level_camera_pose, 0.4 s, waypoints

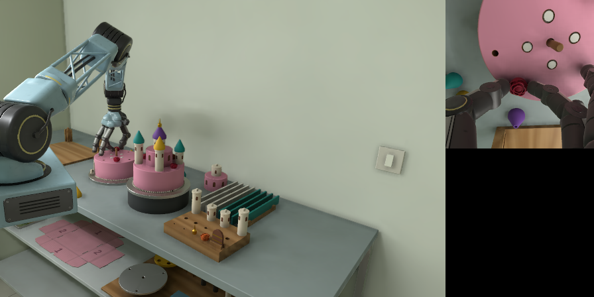R -479 539 1681, 1 100 1, -68 2 -73, 24, tips 0 -27 176, 30 95 176, 0 21 177, -30 95 176. Base. Camera 658, 2 29 96, 100 -6 0
R380635670501600501432502427024t500500500i500500500m500500500r500500500 B500500500

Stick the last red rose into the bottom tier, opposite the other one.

R380636670501600501432502427046t500490500i500519490m500513501r500518491
